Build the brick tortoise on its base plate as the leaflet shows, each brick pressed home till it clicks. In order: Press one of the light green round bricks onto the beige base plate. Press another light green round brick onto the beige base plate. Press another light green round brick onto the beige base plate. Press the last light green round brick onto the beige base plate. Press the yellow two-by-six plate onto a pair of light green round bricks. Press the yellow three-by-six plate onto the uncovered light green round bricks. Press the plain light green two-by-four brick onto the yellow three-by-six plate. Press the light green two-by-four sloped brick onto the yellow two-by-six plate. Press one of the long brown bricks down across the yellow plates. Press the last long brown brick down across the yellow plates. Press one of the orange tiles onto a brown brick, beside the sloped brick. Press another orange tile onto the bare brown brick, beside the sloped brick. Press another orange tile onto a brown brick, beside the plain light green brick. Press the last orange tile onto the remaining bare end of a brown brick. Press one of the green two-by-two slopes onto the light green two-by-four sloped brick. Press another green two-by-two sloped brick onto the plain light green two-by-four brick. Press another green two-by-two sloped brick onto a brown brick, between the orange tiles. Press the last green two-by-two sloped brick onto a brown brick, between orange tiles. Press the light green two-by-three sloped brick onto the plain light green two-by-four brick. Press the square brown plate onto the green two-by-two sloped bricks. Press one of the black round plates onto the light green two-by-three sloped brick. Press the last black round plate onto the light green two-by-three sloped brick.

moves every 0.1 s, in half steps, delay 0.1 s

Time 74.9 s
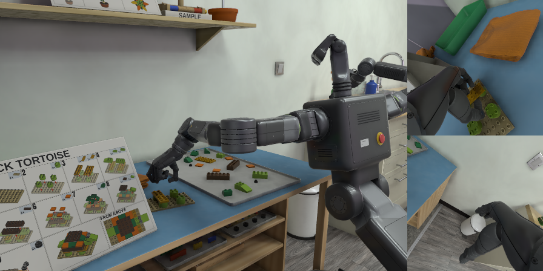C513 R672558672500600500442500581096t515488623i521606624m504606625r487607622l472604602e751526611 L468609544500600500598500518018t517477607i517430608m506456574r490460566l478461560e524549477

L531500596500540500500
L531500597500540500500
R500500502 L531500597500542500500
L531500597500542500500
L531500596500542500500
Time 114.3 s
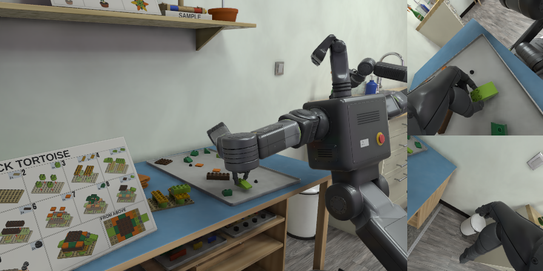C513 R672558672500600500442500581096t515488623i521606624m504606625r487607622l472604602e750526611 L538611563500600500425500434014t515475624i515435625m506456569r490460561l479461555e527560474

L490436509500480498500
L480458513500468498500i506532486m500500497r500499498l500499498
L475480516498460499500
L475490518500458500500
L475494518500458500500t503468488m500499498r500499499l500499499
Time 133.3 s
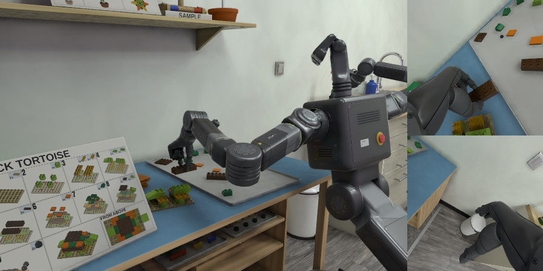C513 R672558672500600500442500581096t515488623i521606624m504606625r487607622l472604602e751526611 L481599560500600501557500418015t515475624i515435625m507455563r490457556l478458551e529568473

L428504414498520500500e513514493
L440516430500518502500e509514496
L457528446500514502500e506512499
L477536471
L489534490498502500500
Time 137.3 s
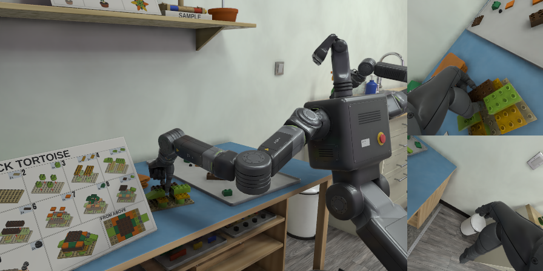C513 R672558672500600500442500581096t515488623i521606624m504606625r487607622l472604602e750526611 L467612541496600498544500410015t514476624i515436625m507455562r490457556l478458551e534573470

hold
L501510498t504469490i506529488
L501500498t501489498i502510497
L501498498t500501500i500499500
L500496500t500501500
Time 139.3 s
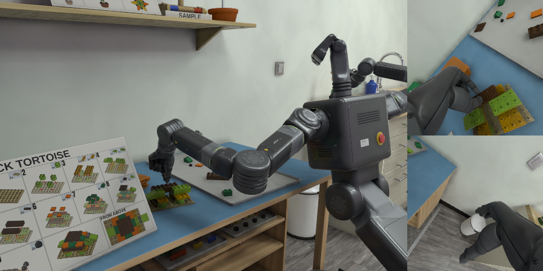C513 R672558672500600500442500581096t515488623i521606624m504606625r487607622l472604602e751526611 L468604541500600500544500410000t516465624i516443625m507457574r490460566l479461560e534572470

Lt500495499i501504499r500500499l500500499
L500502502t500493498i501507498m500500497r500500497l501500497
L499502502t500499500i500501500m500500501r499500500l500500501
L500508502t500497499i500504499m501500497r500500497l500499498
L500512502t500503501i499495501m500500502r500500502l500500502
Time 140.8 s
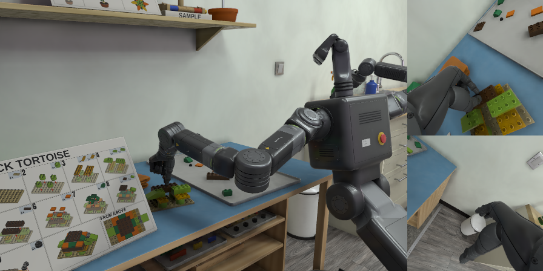C513 R673558672500600500442500581096t515488623i521606624m504606625r487607622l472604602e750526611 L468606542499600501544501410000t514462624i516444625m506457574r490460566l479461559e534572470

hold
L499526494t502503501
L499506494
L499494496
L500488498
L507482504
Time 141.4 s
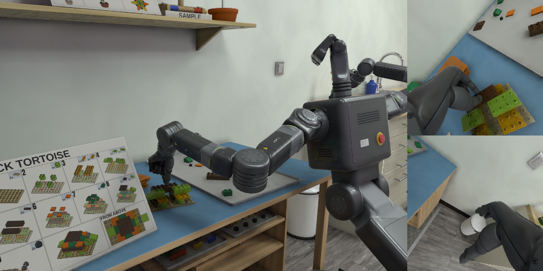C513 R671558672500600500442500581096t515488623i521606624m504606625r487607622l472604602e750526611 L468606542500600500544500410000t516465625i516444625m506457574r490460566l479461559e534572470

L515474513500504500500t499499500e499504502
L530474530500510500500t499504499i499494500
L546478549500516500500t499509499i499489500
L563488565500520500500t500515499i499484500
L573494575500522500500t500515500i500484500e486490509
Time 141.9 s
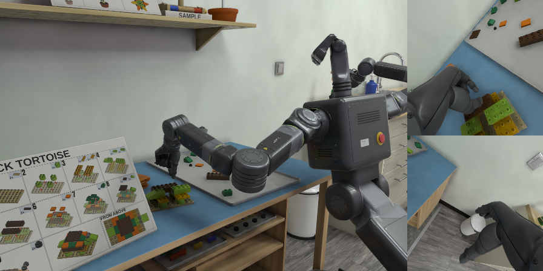C513 R672558672500600500442500581096t515488623i521606624m504606625r487607622l472604602e751526611 L475601548500600500537500407008t515470624i515437625m506457574r490460566l479461559e533572470

L578500580500526500500i500489500e481490515
L579500582500526498500e475488518
L579498582500526500500
L581500582500526500500
L581500582500526500500
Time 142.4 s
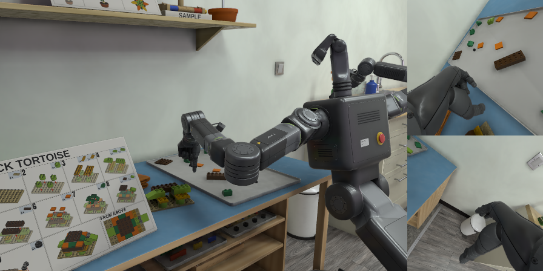C513 R672558672500600500442500581096t515488623i521606624m504606625r487607622l472604602e751526611 L494601567499600500517500401027t515483624i515424625m506457574r490460566l479461559e528568474

L581500582501526498500
L578502580501526498500
L576506577502526500500
L562518563500520500500
L545534543500514500500
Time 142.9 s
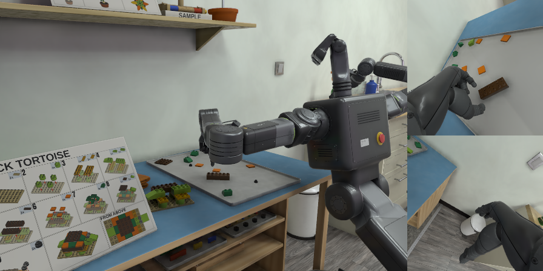C513 R672558672500600500442500581096t515488623i521606624m504606625r487607622l472604602e751526611 L513601587500600500495500400027t515483624i515424625m506457574r490460566l479461559e518557484

L524542523
L508540508502504500500
L500528502
hold
L500502500
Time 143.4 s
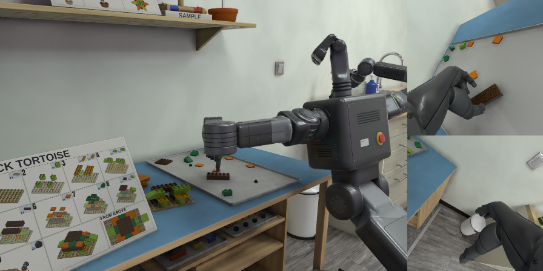C513 R672558672500600500442500581096t515488623i521606624m504606625r487607622l472604602e751526611 L518610591500600500490500401027t515483624i515424625m506457574r490460566l479461559e514554490

L500500500
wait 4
L500500498
hold
hold
hold
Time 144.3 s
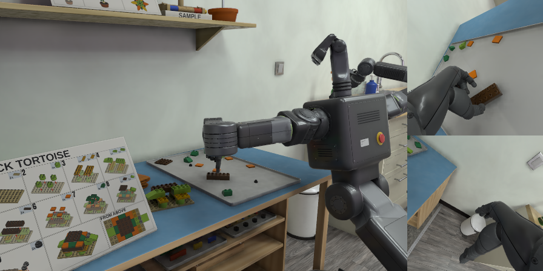C513 R672558672500600500442500581096t515488623i521606624m504606625r487607622l472604602e751526611 L518610591500600500490500401027t515483624i515424625m506457574r490460566l479461559e514554490

L500516500
L498530500
L498536500
L500530500t500495500i500502500
L500520502t500493500i500505500
L500510502
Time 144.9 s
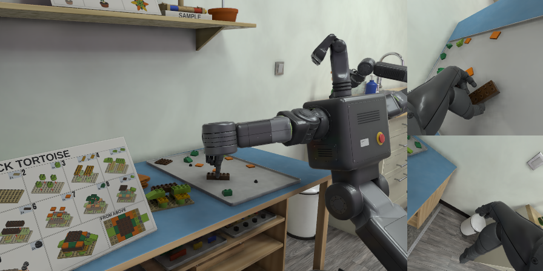C513 R672558672500600500442500581096t515488623i521606624m504606625r487607622l472604602e751526611 L517616591500600500490500401027t515482624i515424625m506457574r490460566l479461559e513554490

L500504500t500495500i500504500
Lt500496500i500504500
L500500500t500496500i500504500
Lt500496500i500504500
L500496500t500494499i500506499
Lt502482494i502518495m500500498r500499498l500499498
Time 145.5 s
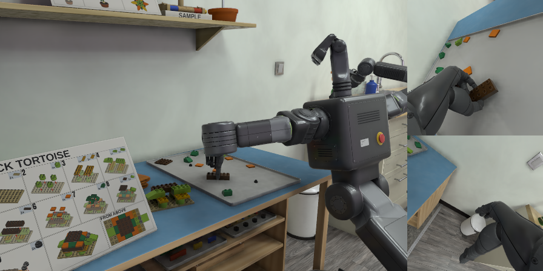C513 R672558672500600500442500581096t515488623i521606624m504606625r487607622l472604602e751526611 L518618591500600500490500401016t515474625i516430626m506457574r490460566l479461559e513554491

L500492500t503470488i504529489m500500497r500500497l501500497
L500488502t503468487i505532487m500500497
L500474502t503468487i505533486m500500497r500500497l501500497
L498456500m500500497r500500497
L498434499i506533487m500500497l500500498
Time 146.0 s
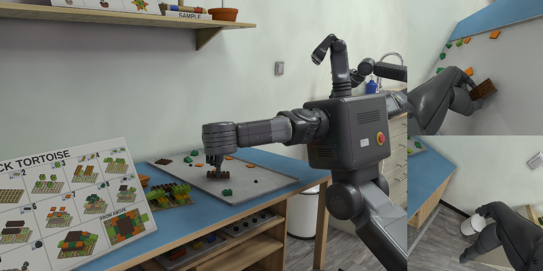C513 R672558672500600500442500581096t515488623i521606624m504606625r487607622l472604602e751526611 L518615591500600500490500401012t515471624i515431625m506457571r490460563l479461556e513554490

L494420491500498498500m500500497r500500497l500500498
L475432463500490498500
L453454429498482500500m500500497r500499497l500499498
L438480404498476500500
L435492396500476500500
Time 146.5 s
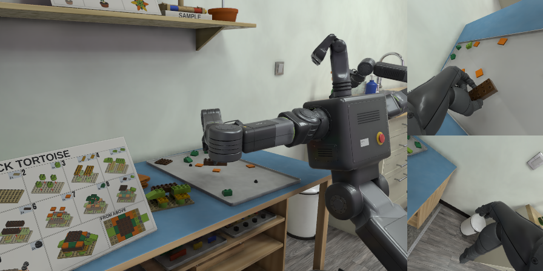C513 R672558672500600500442500581096t515488623i521606624m504606625r487607622l472604602e751526611 L513600584500600500496500400012t515471624i515431625m506457566r490460559l479460553e518557483

L432498395500474500500m500499498r499499499l500499499e568552441
L431500397500474500500
L431500397498474500500
L433502397498476499500m500499499r500499499l500499499e548528470
L433500397498476500500e542526478
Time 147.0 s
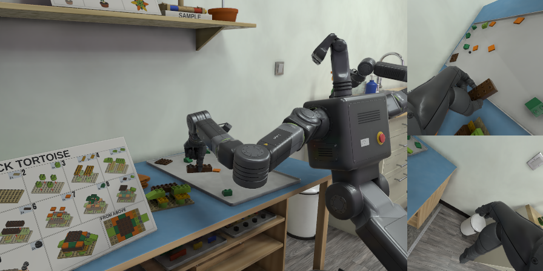C513 R672558672500600500442500581096t515488623i521606624m504606625r487607622l472604602e751526611 L496599558500600501518501402013t515471624i515431625m506456563r490459557l478459552e535569468

L434498401498476500500e537522481
L432498401498476500500e529514485
L437504406498476500500
L446518420498480500500
L460528442498486500500
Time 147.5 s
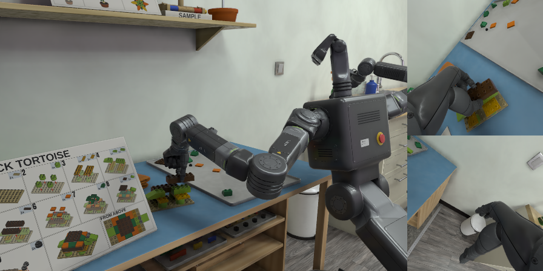C513 R672558672500600500442500581096t515488623i521606624m504606625r487607622l472604602e751526611 L480600533500600500537500407013t515471624i515431625m506455563r490458556l478458551e544573464

L476536469500492500500
L491534488
L500522500
hold
hold
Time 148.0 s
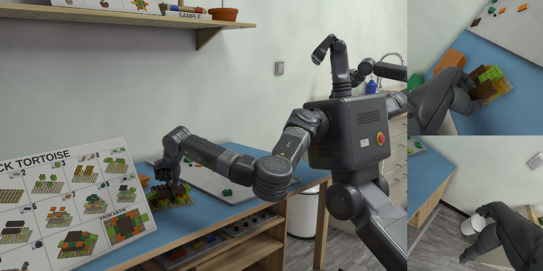C513 R672558672500600500442500581096t515488623i521606624m504606625r487607622l472604602e751526611 L475607525501600501543500410013t515471624i515431625m506455563r490458556l478458551e546574462

hold
hold
hold
L499498504
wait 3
L499506504e500508502
L499510504498502500500
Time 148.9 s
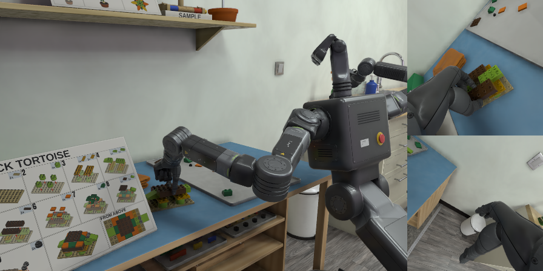C513 R672558672500600500442500581096t515488623i521606624m504606625r487607622l472604602e751526611 L475607525500600500543500410013t515471624i515431625m506455563r490458556l478458551e546574462

L497512505
L497508505
hold
L500504502
L500506502
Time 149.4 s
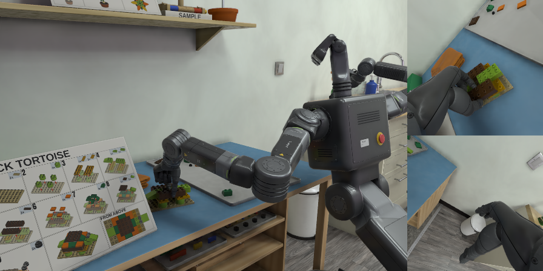C513 R672558672500600500442500581096t515488623i521606624m504606625r487607622l472604602e751526611 L474610526500600500543500410013t515471624i515432625m506455563r490458556l478458551e546575463

L500512502
L500514502
L500518500
L500522500
L500526500
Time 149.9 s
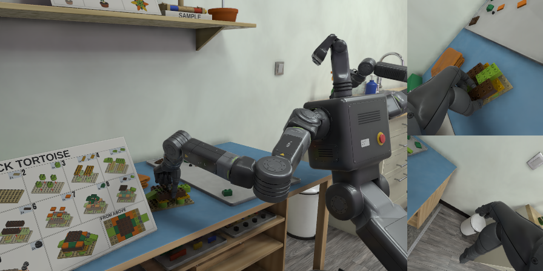C513 R672558672500600500442500581096t515488623i521606624m504606625r487607622l472604602e750526611 L474611526499600500543500410013t515471624i515432625m506455563r490458556l478458551e546575463

L500526500
hold
hold
L501522498502500500500t505464484i507534485r500499499
L501524498502500501500t505462483i507536484
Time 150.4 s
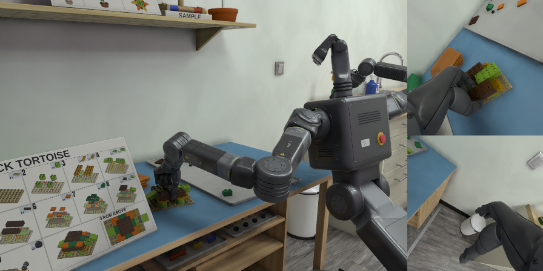C513 R672558672500600500442500581096t515488623i521606624m504606625r487607622l472604602e750526611 L474612526499600500543501410013t514472624i515432625m506455563r490458556l478458551e546575463

L501524498502500501500t505462482i507536483
Li507537483
hold
hold
L502510500t502479494i503520494
L502502500t500500501i499500500
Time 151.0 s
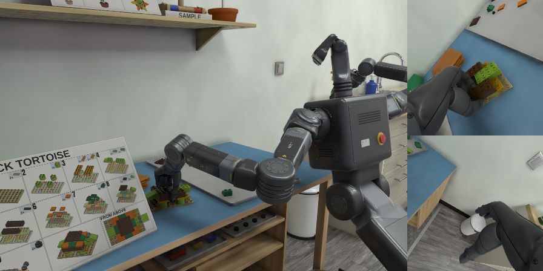C513 R672558672500600500442500581096t515488623i521606624m504606625r487607622l472604602e750526611 L475612526497600502543503410013t515472624i515432625m506455563r490457556l478458551e548576462

L500500500t500501500i500499500
L500498500t500501500i500499500
L500494500t500501499i500499500
L500488500t500502500i500498500e499504502
L500476502t500510500i500492500m500501504r500501504l500501503e497504503
